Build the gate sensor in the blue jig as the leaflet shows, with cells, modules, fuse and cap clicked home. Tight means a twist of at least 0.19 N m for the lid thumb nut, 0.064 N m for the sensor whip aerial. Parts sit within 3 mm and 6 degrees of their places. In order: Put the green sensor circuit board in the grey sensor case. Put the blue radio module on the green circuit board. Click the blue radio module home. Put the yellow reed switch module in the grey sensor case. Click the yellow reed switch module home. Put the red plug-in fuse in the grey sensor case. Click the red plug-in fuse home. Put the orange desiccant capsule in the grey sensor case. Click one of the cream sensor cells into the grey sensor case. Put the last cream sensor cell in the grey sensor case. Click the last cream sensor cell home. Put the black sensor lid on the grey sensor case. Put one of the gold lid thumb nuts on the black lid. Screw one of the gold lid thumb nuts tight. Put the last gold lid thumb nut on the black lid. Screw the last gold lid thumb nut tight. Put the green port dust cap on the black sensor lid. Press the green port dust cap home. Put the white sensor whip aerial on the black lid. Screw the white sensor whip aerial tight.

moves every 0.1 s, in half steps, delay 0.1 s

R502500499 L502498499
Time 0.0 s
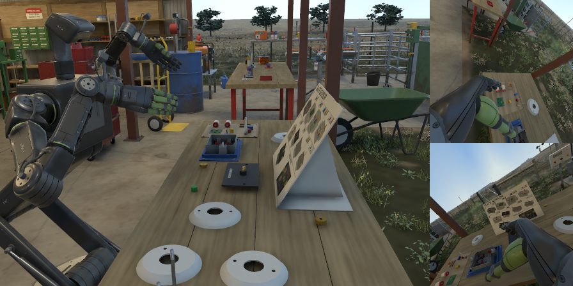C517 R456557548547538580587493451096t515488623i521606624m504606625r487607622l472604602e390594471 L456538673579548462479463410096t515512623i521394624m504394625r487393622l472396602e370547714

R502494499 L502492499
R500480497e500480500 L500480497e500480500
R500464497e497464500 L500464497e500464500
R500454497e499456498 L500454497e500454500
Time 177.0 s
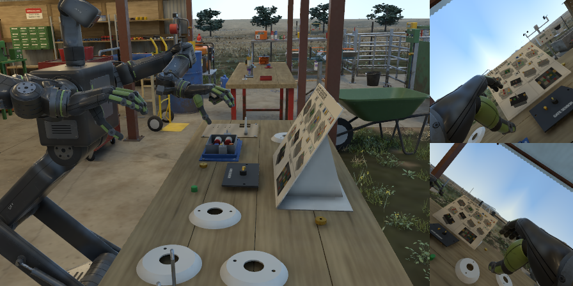C517 R450556470570571511570429510070t515505625i521589626m504589625r488590622l473591608e330518475 L504574571558579480425561525084t515503624i524404625m506403625r490460566l478461559e467532660

hold
hold
hold
L502502496500500503500
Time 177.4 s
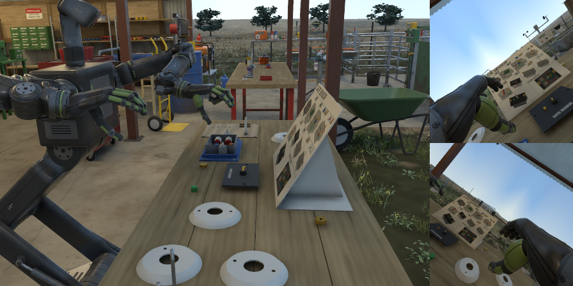C517 R450556470570571511570430510070t515505625i521589626m504589625r488590622l473591608e330518475 L504574571558579480425561525084t515503624i524404625m506403625r490460566l478461559e467532660

L514518468502494513500
L524536438506490523500
L530544422508488529500e524506406
L531546421508488531500e517510401
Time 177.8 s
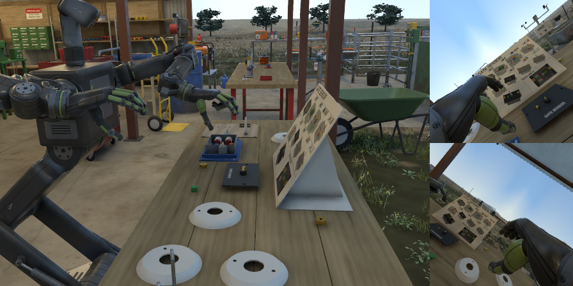C517 R450556470570571511570430510070t515505625i521589626m504589625r488590622l473591608e330518475 L507579562549586485417551522084t515503624i524404625m506403625r490460566l478461559e470533651

L531544423507488530500e512520405
L529544424507488530500e507526404
L529546424507488530500e500528401
L529546427507488530500
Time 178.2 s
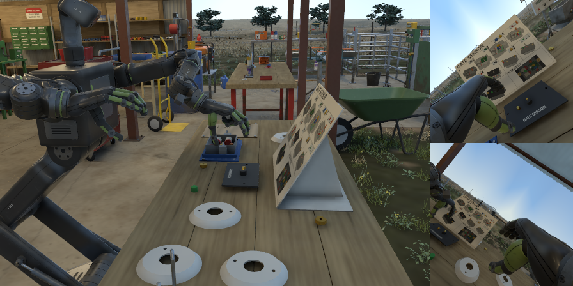C517 R450556470570571511570430510070t515505625i521589626m504589625r488590622l473591608e330518475 L513590545529595494406530516084t515503624i524404625m506403625r490460566l478461559e473537630

L522552445505490524500e494552423
L514556468503492518500e495566449
L509538489e498550480
hold
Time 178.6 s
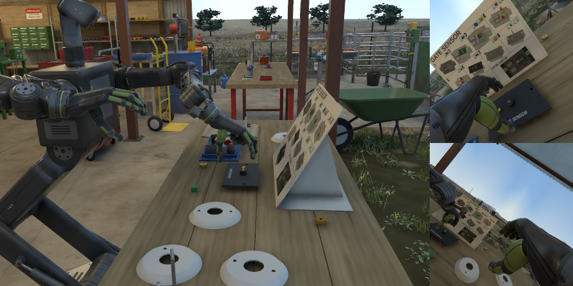C517 R450556470570571511570430510070t515505625i521589626m504589625r488590622l473591608e330518475 L517601535513599499401513510084t515503624i524404625m506403625r490460566l478461559e472548614

hold
L498500501500500500500
hold
hold
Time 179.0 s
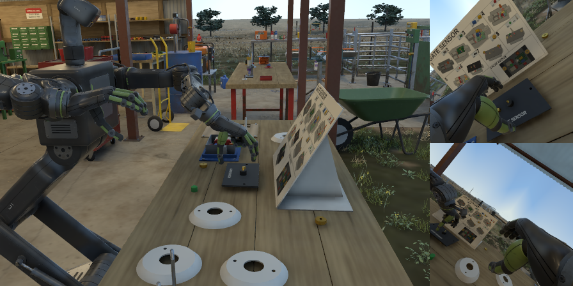C517 R450556470570571511570430510070t515505625i521589626m504589625r488590622l473591608e330518475 L517602535513599499401513510084t515503624i524404625m506403625r490460566l478461559e472550613

L500498503
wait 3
L495518504498502501500e501522504
L492536506e501544512
L493540507e499554506
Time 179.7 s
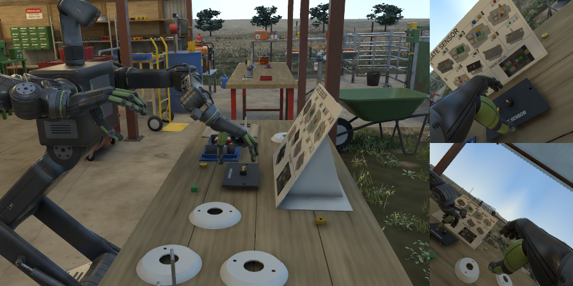C517 R450556470570571511570430510070t515505625i521589626m504589625r488590622l473591608e330518475 L516603535513599499401513511084t515503624i524404625m506403625r490460566l478461559e472552613

L498528504e497544502
L498528501e496532498
L500524500
L500512500
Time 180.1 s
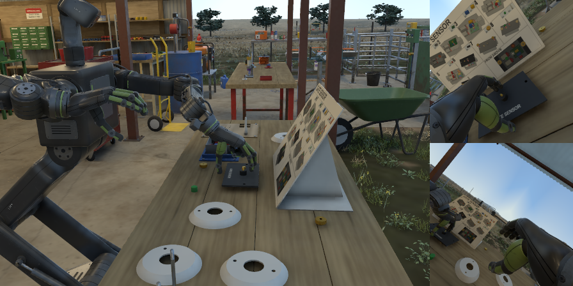C517 R450556470570571511570430510070t515505625i521589626m504589625r488590622l473591608e330518475 L515611535512599498401512511084t515503624i524404625m506403625r490460566l478461559e472561615

L500504503
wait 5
L500500503
L500502503
hold
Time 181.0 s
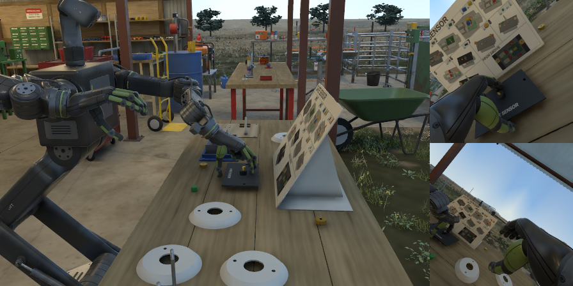C517 R450556470570571511570430510070t515505625i521589626m504589625r488590622l473591608e330518475 L515613535513599498401513511084t515503624i524404625m507403625r490460566l478461559e472562614

hold
Lm500501501
hold
hold
L501500502
hold
L501498502m499501500
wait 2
L497500500t500495500i500506500m500505500
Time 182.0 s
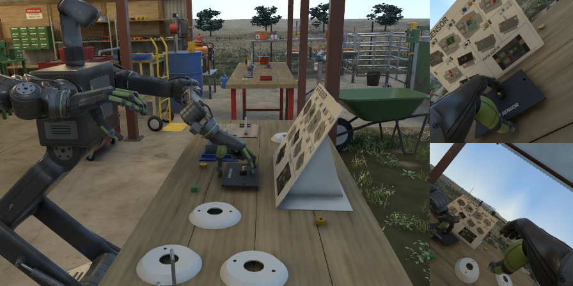C517 R450556470570571511570430510070t515505625i521589626m504589625r488590622l473591608e330518475 L516613535513599499401513511084t515503624i524404625m506404625r490460566l478461559e472562614

L495500496500498500500
Lt500495500i500506500
Lt500495500i500506500m500505500
Lt500495500i500506500m500505500
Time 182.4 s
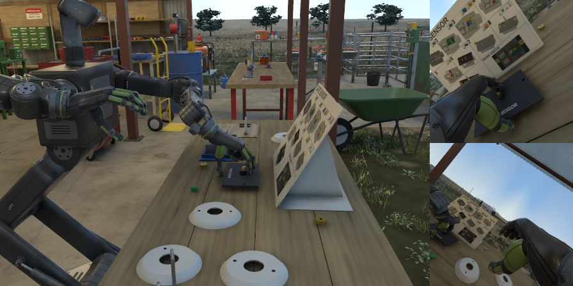C517 R450556470570571511570430510070t515505625i521589626m504589625r488590622l473591608e330518475 L515613535513599499401513510074t515498624i524410625m506407625r490460566l478461559e471562613

Lt500495500i500506500
Lt500496500i500506500m500505500
Lt500501500i500501500m500505500
Lm500505500
Lm500505500
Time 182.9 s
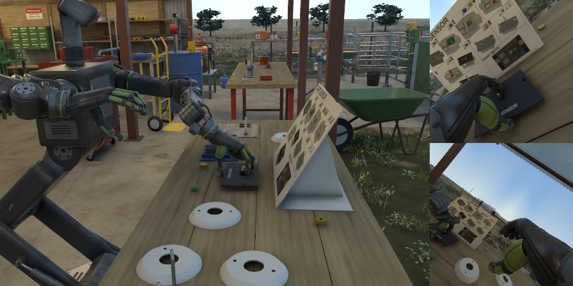C517 R450556470570571511570430510070t515505625i521589626m504589625r488590622l473591608e330518475 L515613535513599499401513510067t515496624i524416625m506411625r490460566l478461559e471562613

Lm500505500
Lm500505500
Lm500505500
hold
Lt500497500i500502500m500501500
Lt500491500i499504500m500503500r500500499l501500499
Lt500485500i499507500m500505500r500500497l501500497
Lt500484500i499507500m500507500
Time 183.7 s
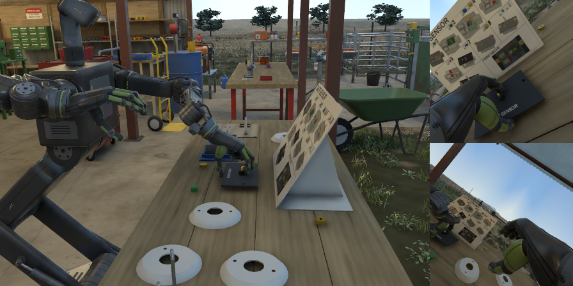C517 R450556470570571511570429510070t515505625i521589626m504589625r488590622l473591608e330518475 L515613535513599499401513510064t515495624i524417625m506414625r490460565l479461559e471562613

Lt500484499i499509499m500509499r500500497
Lr500500497l500500498
Ll500500498
L501500502r500500497l500499498
L500490503r500500497l501499498
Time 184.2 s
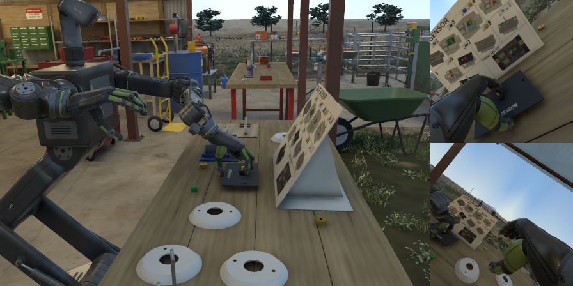C517 R450556470570571511570430510070t515505625i521589626m504589625r488590622l473591608e330518475 L515613535513599499401513510062t515494624i524419625m506416625r490460561l479461555e471562613

L500474503
L501442504r500499497l500499498
L499418513
L493424542e512458543
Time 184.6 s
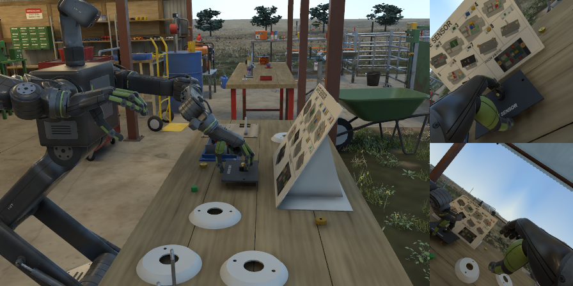C517 R450556470570571511570430510070t515505625i521589626m504589625r488590622l473591608e330518475 L515605535513599499401513510061t515494624i524419625m505416625r491459558l479459553e472557615

L487450574t501484500i499507500r499499499l500499499e514468574
L483474596500500500500
L483488603
L483500606498500501500m501507499r500498499l500500499
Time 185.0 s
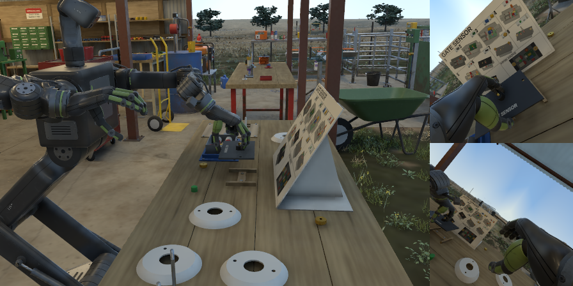C517 R450556470570571511570429510070t515505625i521589626m504589625r488590622l473591608e330518475 L512596548513599498401513510061t515494625i524418625m505416625r490459557l478458552e474553628

L482500605e491500607
L480500606500502500500e483498606
L480498606e476500606
L482500605e468502599
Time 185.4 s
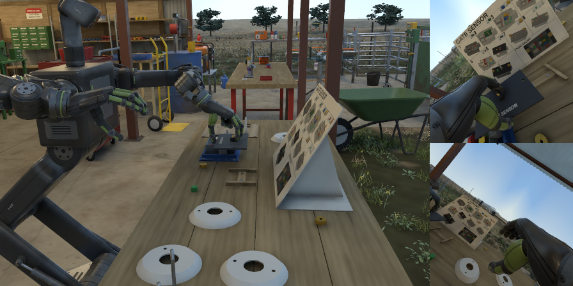C517 R450556470570571511570429510070t515505625i521589626m504589625r488590622l473591608e330518475 L507596573513599497402513511062t515494625i524418625m506416625r490457556l478458551e471554657

L482500605500500500500e460500601
L483498603e451498602
L484502601e445500594
L485508585e448502578
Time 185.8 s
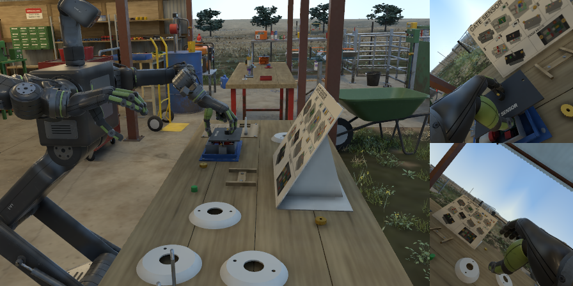C517 R450556470570571511570429510070t515505625i521589626m504589625r488590622l473591608e330518475 L503596595513599497402513511062t515494625i524418625m506416625r490457556l478458551e460554678

L489516563498502501500
L495512534
hold
hold
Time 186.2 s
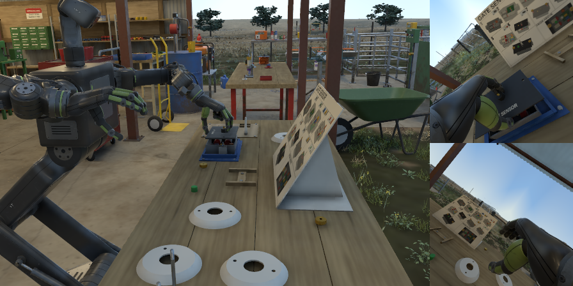C517 R450556471570571511570429511070t515505625i521589626m504589625r488590622l473591608e330518475 L501598607513599495402513512062t515494625i524418625m506416625r490457556l478458551e454555686

hold
hold
hold
hold
L498502501502500499500
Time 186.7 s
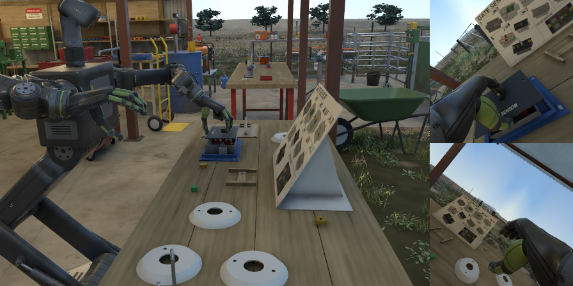C517 R450556470570571511570430510070t515505625i521589626m504589625r488590622l473591608e330518475 L501598606512599496402513512062t515494625i524418625m506416625r490457556l478458551e454555686

L496506501
L494508502500498497500
L496506501
L498502501
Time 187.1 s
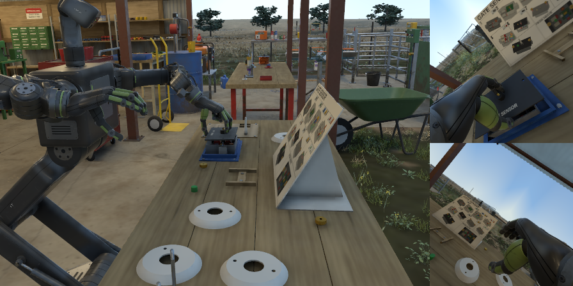C517 R450556470570571511570429510070t515505625i521589626m504589625r488590622l473591608e330518475 L500600606514599497402514511062t515494625i524418625m506416625r490457556l478458551e454556686

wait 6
L500500503
L500500503501500502500
hold
hold
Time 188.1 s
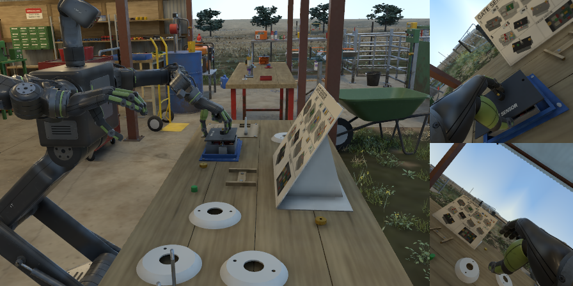C517 R450556470570571511570429510070t515505625i521589626m504589625r488590622l473591608e330518475 L500600607513599497402514511062t515494625i524418625m506416625r490457556l478458551e454556686

L500502500
L500506500
L500508500t502485499m500507499
L501506502
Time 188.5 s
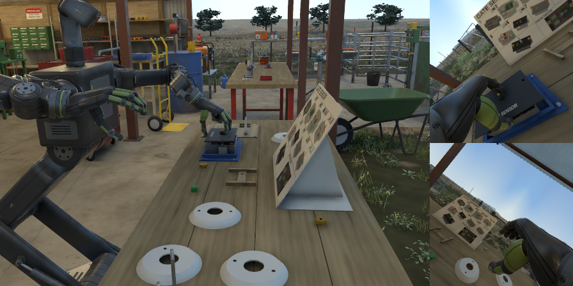C517 R450556470570571511570429510070t515505625i521589626m504589625r488590622l473591608e330518475 L499601606513599497402513511062t515494625i524418625m506416625r490457556l478458551e454557686

L501504502
hold
hold
hold
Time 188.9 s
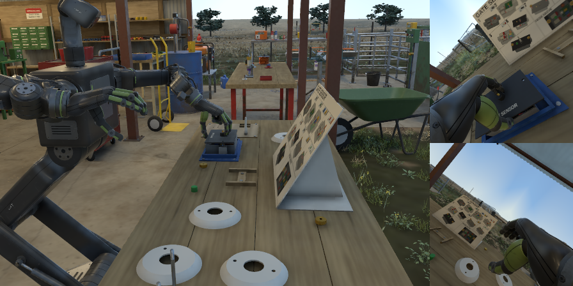C517 R450556470570571511570430510070t515505625i521589626m504589625r488590622l473591608e330518475 L500602606513599497402514511061t516493625i524418625m506416625r490457556l478458551e454557686

L498504501
L498510501
L500514500
L501512502
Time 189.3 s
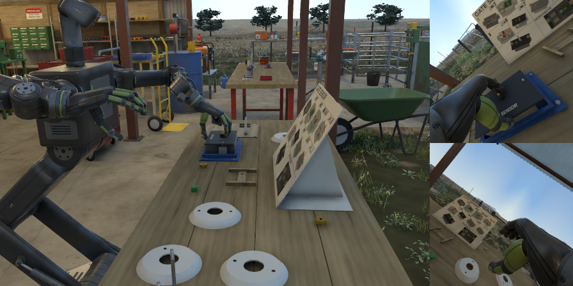C517 R450556470570571511570430510070t515505625i521589626m504589625r488590622l473591608e330518475 L499604607513599497402513511061t516493625i524418625m506416625r490457556l478458551e454558686

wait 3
Lt500489500i500506500m500506500
Lt500496500i500502500m500502500
Lt500501500i500499500m500499500
Lt500503500i499497500m500497500
Lt500505500i499495500m500495500
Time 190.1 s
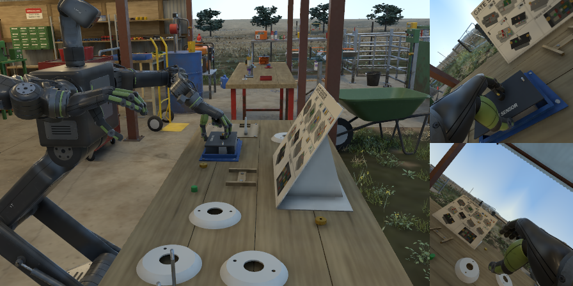C517 R450556470570571511570429510070t515505625i521589626m504589625r488590622l473591608e330518475 L499605607513599497402513511064t516495624i524417626m506414625r490457556l478458551e454559686

Lt500506500i499490500m500493500r500502504l500502504
Lt500503500l500501503
Lt499500500i500496500m501498500r500502507l501502506
Lr500500504
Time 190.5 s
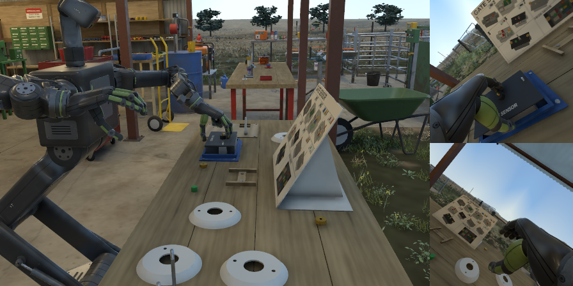C517 R450556470570571511570429510070t515505625i521589626m504589625r488590622l473591608e330518475 L499605607513599497402514511077t516500624i523408626m506408625r490458559l478460553e454559686

Lr500500504l500500503
Lr500500502l500500502
Lr500500502l500500502
Lr500500502
hold
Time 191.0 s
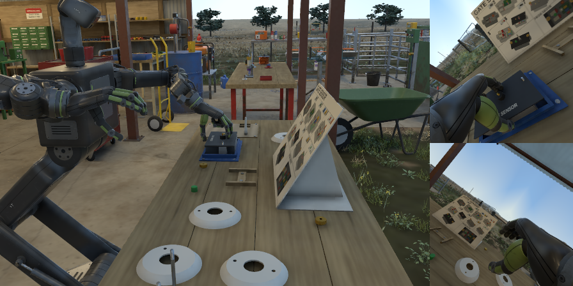C517 R450556470570571511570429510070t515505625i521589626m504589625r488590622l473591608e330518475 L499605607513599497402514511076t515499624i523408626m507408625r490459565l478461559e454559686

Lr500501501
Ll501500501
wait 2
L499460496t500489500i500510500m500512500
L497428482
L489440451501500502500t500489500i500510500m500512500e539464455
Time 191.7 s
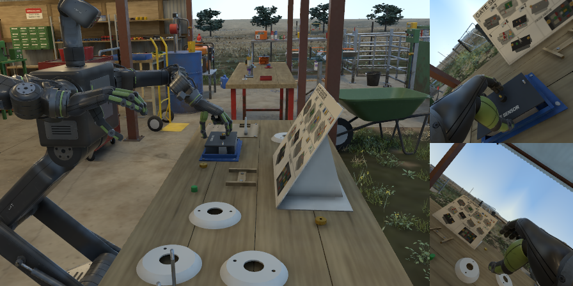C517 R450556471570571511570430511070t515505625i521589626m504589625r488590622l473591608e330518475 L499597605513599497402514511060t515491625i523415626m507417625r490460566l479461560e455555685

L482474421501500504500t500490500i500510500m500507500
L479492406502500506500t500491500i500509500m500505500
L477498403502500506500t500498500i500505500m500505500
L477498403501500504500t500497500i500503500
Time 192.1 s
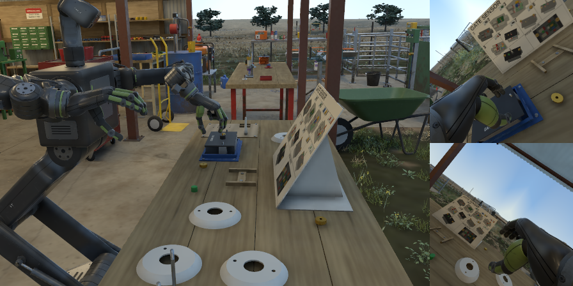C517 R450556470570571511570430510070t515505625i521589626m504589625r488590622l473591608e330518475 L496594589510599498401510511042t515482625i523425626m507424625r490460566l479461560e464553672

L477500403501500504500i500503499e536492393
L478506408502500506500t501492499i500505499m500503499r500500498l500500498e528494398
L480516418501500504500t500499500i500500499m500501500r499500500l500501500e518504408
L486542446500500503500i500499500m500499500r500500501
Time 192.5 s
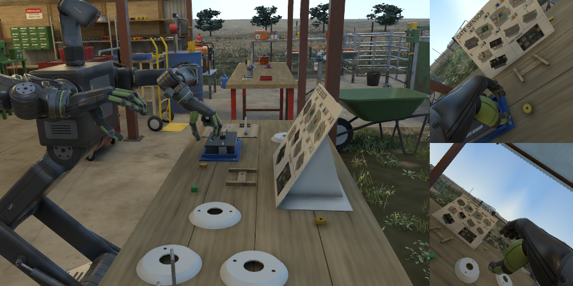C517 R450556470570571511570430510070t515505625i521589626m504589625r488590622l473591608e330518475 L491595568506600500401506511035t515478624i523429625m506428625r490460565l479461559e473552649

L495556479500500503500m500499500r500500501l500500501
L500540497t500501500m500499500
L501514502
hold
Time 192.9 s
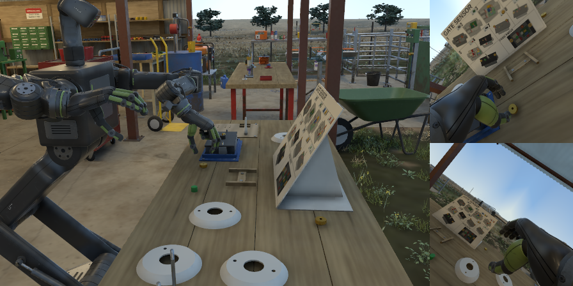C517 R450556470570571511570430510070t515505625i521589626m504589625r488590622l473591608e330518475 L490604563505600500401505511038t515480625i524427625m507427625r490460566l479461560e474557641

hold
hold
hold
hold
L498522504
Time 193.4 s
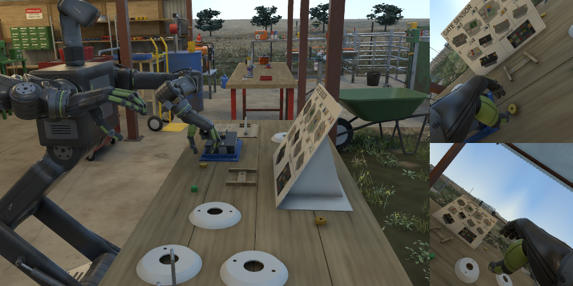C517 R450556470570571511570430510070t515505625i521589626m504589625r488590622l473591608e330518475 L490604562505600500401505511038t515480624i524427625m507427625r490460566l479461560e474557641

L497542502
L497546502
L498536501
L498530501e499512498
